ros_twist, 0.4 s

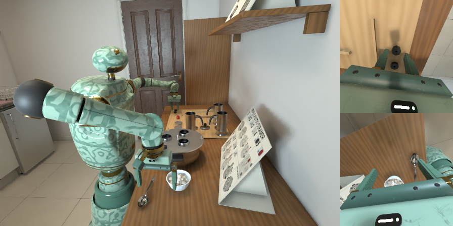R 364 -421 961, 0 0 -100, -99 10 0, 110. L 361 644 874, 0 0 -100, -99 15 0, 42. Base. Camera 474 -916 1388, -10 94 -33, 99 8 -6

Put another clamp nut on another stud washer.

right_twist: {linear: {x: 0.000, y: 0.000, z: 0.000}, angular: {x: 0.00, y: 0.00, z: 0.00}}
right_gripper: {position: 0.110}
left_twist: {linear: {x: -0.001, y: 0.000, z: -0.009}, angular: {x: 0.00, y: 0.00, z: -0.15}}
left_gripper: {position: 0.042}
cmd_vel: {linear: {x: 0.000, y: 0.000}, angular: {z: 0.000}}
